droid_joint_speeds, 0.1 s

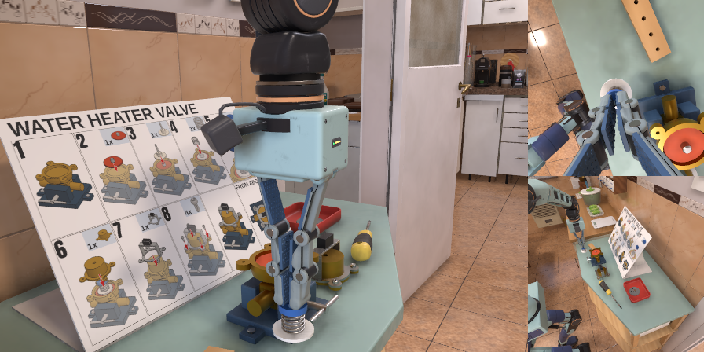R joints -7 31 45 97 -25 62 -23, 410 323 939, 0 0 -100, 99 -13 0, 4. Torso joints 285. Base. Camera 240 718 1157, 44 -87 -23, -90 -44 -3

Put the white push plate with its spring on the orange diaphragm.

[0.40, -0.37, 0.14, 0.01, 0.28, 0.27, -0.39, 1.00, -0.001, 0.000, 0.000, 0.00]
